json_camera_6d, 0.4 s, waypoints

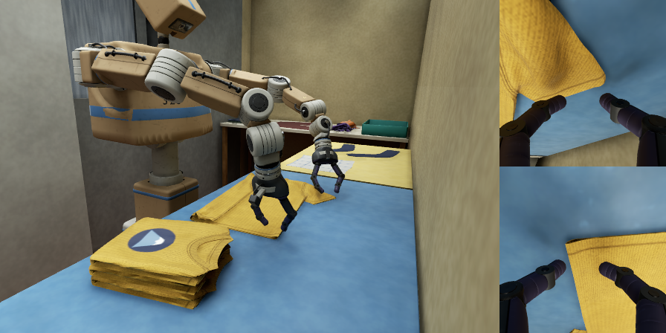R 62 144 760, 13 86 49, -85 -16 50, 36, tips 0 -27 146, 0 26 146. L 273 78 1030, 5 95 -31, 99 -1 12, 37, tips 0 27 146, 0 -26 147. Base. Camera 1169, 2 -97 -26
{"right": {"position": [0.062, 0.144, 0.760], "rotation": [-0.511, 0.478, -0.714, -0.850, -0.156, 0.503], "gripper": 0.036, "thumb": [0.000, -0.027, 0.146], "index": [0.000, 0.026, 0.146]}, "left": {"position": [0.273, 0.078, 1.030], "rotation": [-0.115, 0.311, 0.943, 0.992, -0.009, 0.124], "gripper": 0.037, "thumb": [0.000, 0.027, 0.146], "index": [0.000, -0.026, 0.147]}, "base": [0.000, 0.000, 0.000]}

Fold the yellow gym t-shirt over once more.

{"right": {"position": [0.056, 0.160, 0.767], "rotation": [-0.508, 0.481, -0.715, -0.850, -0.149, 0.504], "gripper": 0.037, "thumb": [0.000, -0.027, 0.146], "index": [0.000, 0.027, 0.146]}, "left": {"position": [0.272, 0.093, 1.040], "rotation": [-0.122, 0.311, 0.942, 0.991, -0.011, 0.132], "gripper": 0.036, "thumb": [0.000, 0.027, 0.147], "index": [0.000, -0.027, 0.147]}, "base": [0.000, 0.000, 0.000]}
